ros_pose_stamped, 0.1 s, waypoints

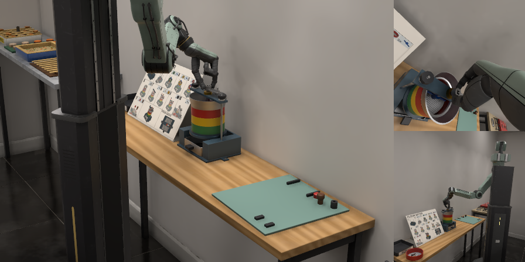R 8 601 274, 26 -27 -93, 73 68 1, 8, tips 21 38 148, 23 76 150, 8 55 75, -14 52 67. Base. Camera 987 -1582 966, -40 85 -35, 91 42 0
pose: {position: {x: 0.0084, y: 0.6014, z: 0.2736}, orientation: {x: 0.392, y: 0.900, z: -0.071, w: 0.177}}
gripper: {position: 0.0081}
thumb: {thumb_x: 0.0210, thumb_y: 0.0383, thumb_z: 0.1482}
index: {index_x: 0.0228, index_y: 0.0764, index_z: 0.1499}
middle: {middle_x: 0.0083, middle_y: 0.0545, middle_z: 0.0753}
ring: {ring_x: -0.0136, ring_y: 0.0518, ring_z: 0.0674}
base: {forward: 0.0000, left: 0.0000, turn_left: 0.000}

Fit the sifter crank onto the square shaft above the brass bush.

pose: {position: {x: 0.0095, y: 0.6014, z: 0.2687}, orientation: {x: 0.391, y: 0.901, z: -0.071, w: 0.177}}
gripper: {position: 0.0000}
thumb: {thumb_x: 0.0227, thumb_y: 0.0631, thumb_z: 0.1393}
index: {index_x: 0.0248, index_y: 0.0509, index_z: 0.1406}
middle: {middle_x: 0.0083, middle_y: 0.0546, middle_z: 0.0752}
ring: {ring_x: -0.0135, ring_y: 0.0509, ring_z: 0.0673}
base: {forward: 0.0010, left: 0.0000, turn_left: -0.001}
